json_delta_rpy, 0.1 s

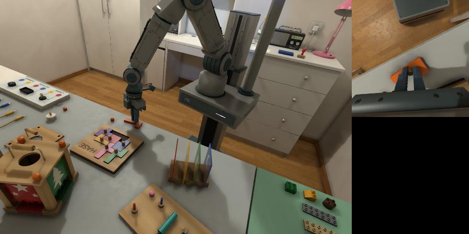R 446 -166 28, 0 0 -100, 18 98 0, 11. Base. Camera 920 378 560, -68 -46 -58, -61 78 10

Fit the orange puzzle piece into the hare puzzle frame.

{"arm": {"position": {"x": 0.1, "y": 0.0, "z": 3.3}, "grip": 0.00}}
